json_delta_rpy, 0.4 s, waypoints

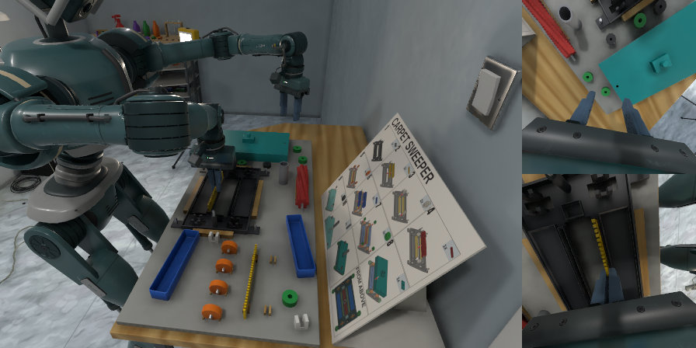R 344 7 44, 0 0 -100, -100 0 0, 3. L 532 262 162, 0 0 -100, -71 71 0, 49. Base. Camera 553 -662 543, -10 83 -55, 99 12 0

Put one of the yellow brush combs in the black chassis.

{"right": {"rotation": {"roll": -0.1, "pitch": 0.0, "yaw": 0.0}, "grip": 0.14}}
